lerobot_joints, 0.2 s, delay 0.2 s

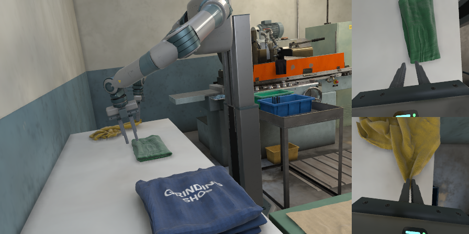R joints 47 52 -88 110 -135 68 75, 486 -295 870, 14 -2 -99, -14 -99 0, 6. L joints 63 50 -89 85 84 -70 124, 570 340 930, -14 -13 -98, -99 3 13, 32. Torso joints 940. Base. Camera 612 1535 1287, -20 -95 -23, -97 23 -11
{"right_j1.pos": 47.3, "right_j2.pos": 51.9, "right_j3.pos": -87.7, "right_j4.pos": 109.6, "right_j5.pos": -135.3, "right_j6.pos": 68.1, "right_j7.pos": 75.0, "right_grip.pos": 5, "left_j1.pos": 62.8, "left_j2.pos": 49.5, "left_j3.pos": -89.4, "left_j4.pos": 85.4, "left_j5.pos": 84.5, "left_j6.pos": -70.5, "left_j7.pos": 124.0, "left_grip.pos": 25, "t1.pos": 939.7, "forward.pos": 0.0, "left.pos": 0.0, "turn_left.pos": 0.0}

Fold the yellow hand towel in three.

{"right_j1.pos": 42.0, "right_j2.pos": 53.5, "right_j3.pos": -87.9, "right_j4.pos": 118.9, "right_j5.pos": -142.1, "right_j6.pos": 71.9, "right_j7.pos": 84.2, "right_grip.pos": 6, "left_j1.pos": 62.8, "left_j2.pos": 49.5, "left_j3.pos": -89.4, "left_j4.pos": 85.3, "left_j5.pos": 84.5, "left_j6.pos": -70.5, "left_j7.pos": 124.0, "left_grip.pos": 25, "t1.pos": 939.8, "forward.pos": 0.0, "left.pos": 0.0, "turn_left.pos": 0.0}
